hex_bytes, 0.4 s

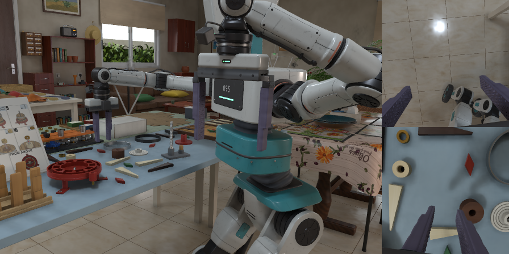R -356 335 1386, 1 100 0, 74 -1 68, 40. L 80 156 665, 0 100 0, -83 0 56, 128. Base. Camera 427, 1 20 98, 100 -3 0

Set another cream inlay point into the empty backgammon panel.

6D137384A7FC7FD849B02800800800800800800000800800800
